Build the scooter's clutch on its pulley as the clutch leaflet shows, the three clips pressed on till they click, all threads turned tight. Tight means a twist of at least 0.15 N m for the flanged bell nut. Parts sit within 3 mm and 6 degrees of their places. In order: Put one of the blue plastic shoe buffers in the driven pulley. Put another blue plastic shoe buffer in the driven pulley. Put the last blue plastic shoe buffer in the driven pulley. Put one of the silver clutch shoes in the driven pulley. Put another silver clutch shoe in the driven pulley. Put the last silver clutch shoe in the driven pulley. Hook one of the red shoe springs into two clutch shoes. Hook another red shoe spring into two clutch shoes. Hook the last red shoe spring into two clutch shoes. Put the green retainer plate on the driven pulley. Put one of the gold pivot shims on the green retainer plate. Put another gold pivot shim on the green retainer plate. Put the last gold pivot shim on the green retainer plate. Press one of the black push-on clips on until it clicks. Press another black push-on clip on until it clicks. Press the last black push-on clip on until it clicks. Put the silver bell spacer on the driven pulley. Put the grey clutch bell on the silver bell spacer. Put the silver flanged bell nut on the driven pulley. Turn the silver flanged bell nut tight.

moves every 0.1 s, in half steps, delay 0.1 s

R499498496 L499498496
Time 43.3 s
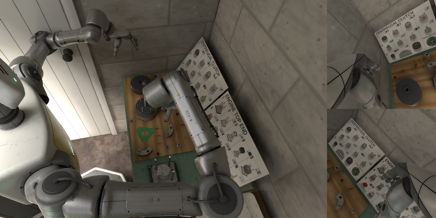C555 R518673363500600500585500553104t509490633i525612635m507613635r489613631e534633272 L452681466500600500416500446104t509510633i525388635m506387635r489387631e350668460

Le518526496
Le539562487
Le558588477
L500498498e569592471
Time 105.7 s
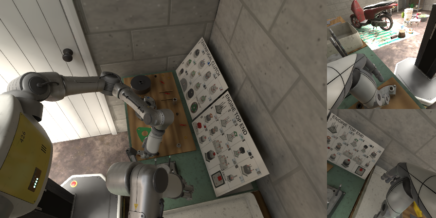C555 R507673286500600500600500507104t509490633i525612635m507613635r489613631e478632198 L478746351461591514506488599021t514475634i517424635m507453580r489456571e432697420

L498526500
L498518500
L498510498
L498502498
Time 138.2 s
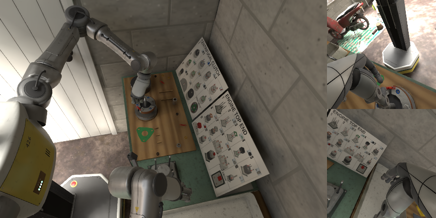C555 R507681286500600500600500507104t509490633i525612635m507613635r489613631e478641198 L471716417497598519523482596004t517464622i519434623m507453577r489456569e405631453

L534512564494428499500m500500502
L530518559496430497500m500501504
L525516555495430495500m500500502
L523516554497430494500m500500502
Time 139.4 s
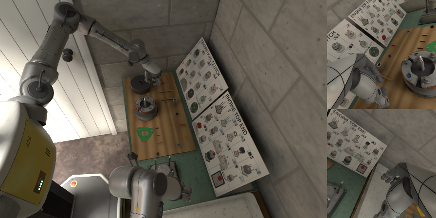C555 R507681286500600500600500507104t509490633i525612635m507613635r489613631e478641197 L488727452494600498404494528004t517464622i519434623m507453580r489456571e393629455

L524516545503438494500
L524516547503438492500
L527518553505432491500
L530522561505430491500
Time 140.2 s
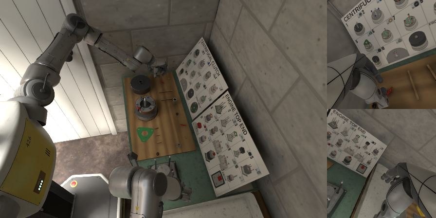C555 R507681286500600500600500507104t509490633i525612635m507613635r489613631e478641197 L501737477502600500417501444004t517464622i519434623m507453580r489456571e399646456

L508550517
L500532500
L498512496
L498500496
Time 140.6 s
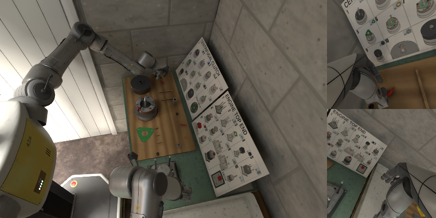C555 R507681286500600500600500507104t509490633i525612635m507613635r489613631e478641197 L502745479502600502420502439004t517464622i519434623m507453580r489456571e402652455

hold
hold
hold
L489512495495498507500t499503500i499497500
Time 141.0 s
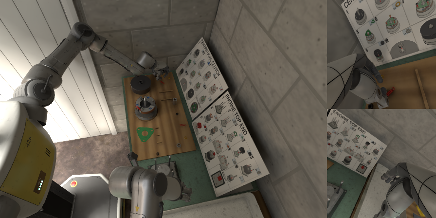C555 R507681286500600500600500507104t509490633i525612635m507613635r489613631e478641197 L502745479502600502420503440004t517464622i519434623m507453580r489456571e402652455

L479526493490498513500t499504500i499496500
L479530491488500516500
L483528492488500516500
L489522495491500511500t500501500
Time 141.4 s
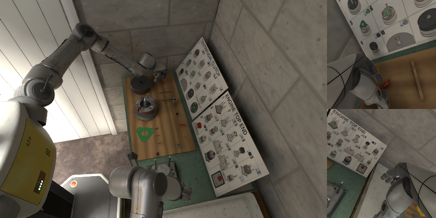C555 R507681286500600500600500507104t509490633i525612635m507613635r489613631e478641197 L498751478492599494421490439010t517468622i518430623m507453580r489456571e405653454

L494516497495500509500
hold
hold
L498498498
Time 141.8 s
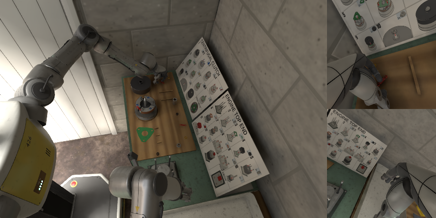C555 R507681286500600500600500507104t509490633i525612635m507613635r489613631e478641197 L497753477488599491422485440010t517468622i518430623m507453580r489456571e407654454

hold
hold
hold
L498500498
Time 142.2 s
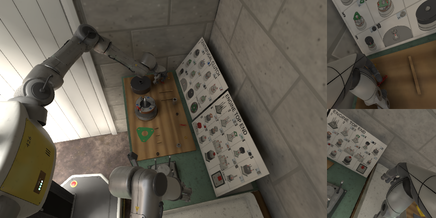C555 R507681286500600500600500507104t509490633i525612635m507613635r489613631e478641197 L497753477488599491422486440010t517468622i518431623m507453580r489456571e407654454

hold
L496500497i500499501
L495498495
L495496495
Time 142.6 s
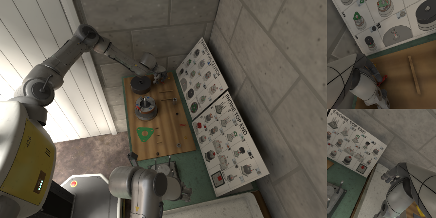C555 R507681286500600500600500507104t509490633i525612635m507613635r489613631e478641197 L497753477489599491422486440010t517468622i518431623m507453580r489456571e407654454

L495478495
L496460497
L498450498
L498458498
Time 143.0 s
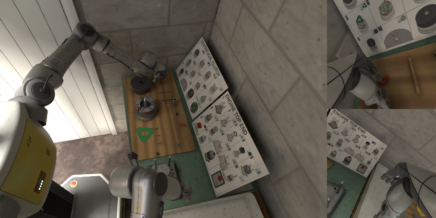C555 R507681286500600500600500507104t509490633i525612635m507613635r489613631e478641197 L497747477488599492422486439011t517468622i518430624m507453580r489456571e405650455

L499474496e506482499
Le510490499
hold
hold
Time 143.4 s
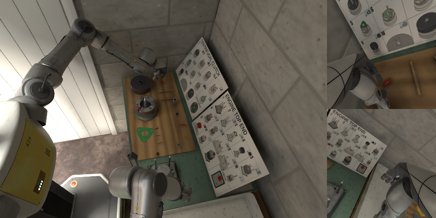C555 R507681286500600500600500507104t509490633i525612635m507613635r489613631e478641197 L497745477488599491422486440011t517468622i518430624m507453580r489456571e405647455

hold
hold
L498496496
L498496496
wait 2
L498514500
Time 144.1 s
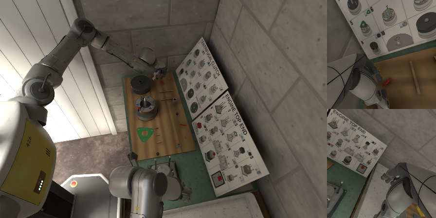C555 R507681286500600500600500507104t509490633i525612635m507613635r489613631e478641197 L497744477488599491422486440011t517468622i518430624m507453580r489456571e405647455

L500528502
L500534502
L500528502500500500500
L500522500
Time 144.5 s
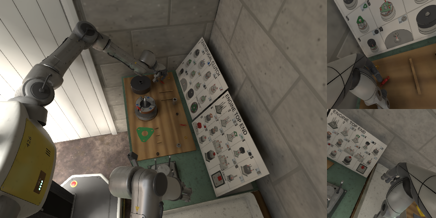C555 R507681286500600500600500507104t509490633i525612635m507613635r489613631e478641197 L497751477488599491422485440011t517468622i518430624m507453580r489456571e407651454

L498512498
L498506496
hold
L498498498
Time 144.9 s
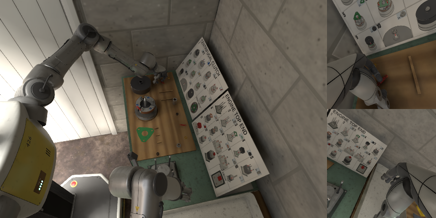C555 R507681286500600500600500507104t509490633i525612635m507613635r489613631e478641197 L497753477488599491422485440011t517468622i518430624m507453580r489456571e407653454

hold
hold
hold
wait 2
L498498496
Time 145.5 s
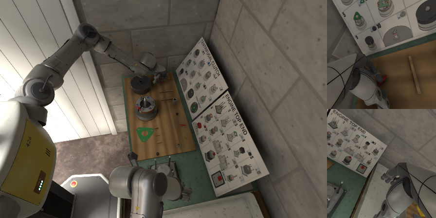C555 R507681286500600500600500507104t509490633i525612635m507613635r489613631e478641197 L497753477488599491422485440011t517468622i518430624m507453580r489456571e407653454

Li499500499
L495498495
L495494495
L496476497
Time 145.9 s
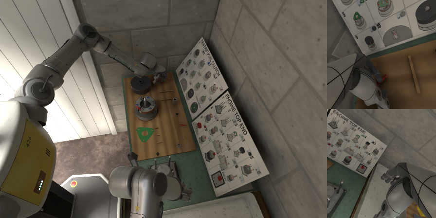C555 R507681286500600500600500507104t509490633i525612635m507613635r489613631e478641197 L497753477488599491422485440010t517468622i518430623m507453580r489456571e407652454

L498458496i500500501
L498452496
L498460498
L498476498
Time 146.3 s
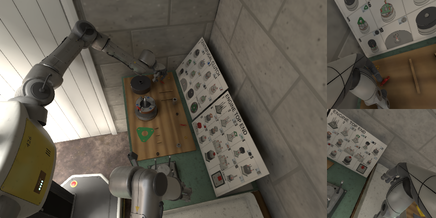C555 R507681286500600500600500507104t509490633i525612635m507613635r489613631e478641197 L496746477488599491422485440011t517468622i518430624m507453580r489456571e405648455

L500488498
hold
hold
L500514500
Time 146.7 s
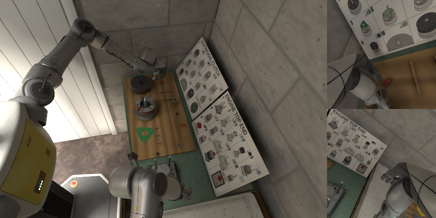C555 R507681286500600500600500507104t509490633i525612635m507613635r489613631e478641197 L497744477488599491422485440011t517468622i518430624m507453580r489456571e404647455

L502530502
L502536502
L502530502
L498522500
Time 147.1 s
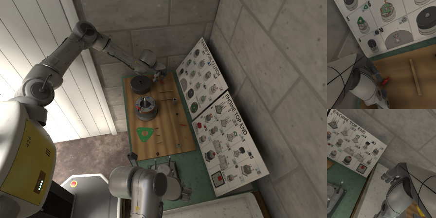C555 R507681286500600500600500507104t509490633i525612635m507613635r489613631e478641197 L497750477488599491422485440011t517468622i518430624m507453580r489456571e407652454

L498514498
L498506498
hold
hold
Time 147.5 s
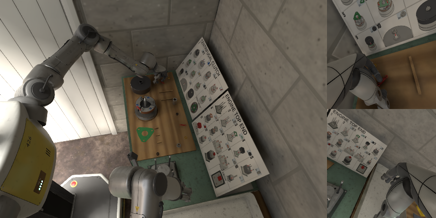C555 R507681286500600500600500507104t509490633i525612635m507613635r489613631e478641197 L497753478488599491422485440010t517468622i518431624m507453580r489456571e407653454

hold
hold
hold
L498498496
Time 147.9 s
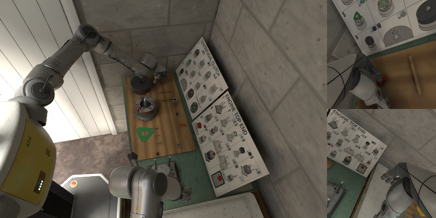C555 R507681286500600500600500507104t509490633i525612635m507613635r489613631e478641197 L497753478488599491422485440010t517468622i518431623m507453580r489456571e407653454

L495498495i499499500
L495498495i499498500
L495498495
L495498495
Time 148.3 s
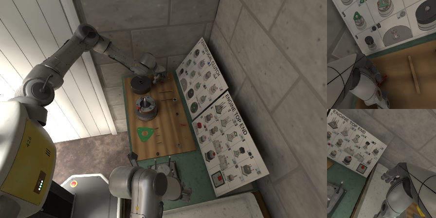C555 R507681286500600500600500507104t509490633i525612635m507613635r489613631e478641197 L497753477488599491422485440011t517468622i518430623m507453580r489456571e407653454

hold
hold
L498494496
L498478496i500500501
